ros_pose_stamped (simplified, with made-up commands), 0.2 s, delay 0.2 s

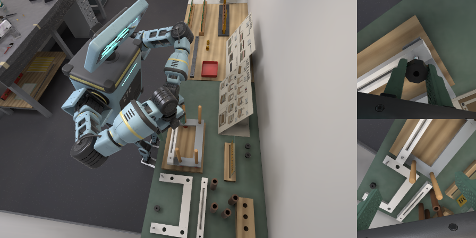R 460 -238 372, 0 0 -100, 50 86 0, 110. L 379 -40 170, 0 0 -100, 54 84 0, 29. Base. Camera 678 -568 1084, -25 46 -85, 94 34 -9
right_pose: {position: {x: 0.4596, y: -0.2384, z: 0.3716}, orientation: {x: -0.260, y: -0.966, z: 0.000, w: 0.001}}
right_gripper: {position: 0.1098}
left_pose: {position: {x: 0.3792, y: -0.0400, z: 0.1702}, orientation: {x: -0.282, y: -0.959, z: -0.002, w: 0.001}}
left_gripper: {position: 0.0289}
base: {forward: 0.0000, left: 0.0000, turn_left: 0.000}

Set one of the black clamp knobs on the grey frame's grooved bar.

right_pose: {position: {x: 0.4592, y: -0.2376, z: 0.3722}, orientation: {x: -0.260, y: -0.966, z: 0.000, w: 0.001}}
left_pose: {position: {x: 0.3794, y: -0.0411, z: 0.1593}, orientation: {x: -0.278, y: -0.960, z: 0.001, w: -0.001}}
left_gripper: {position: 0.0000}
base: {forward: 0.0000, left: 0.0002, turn_left: 0.000}
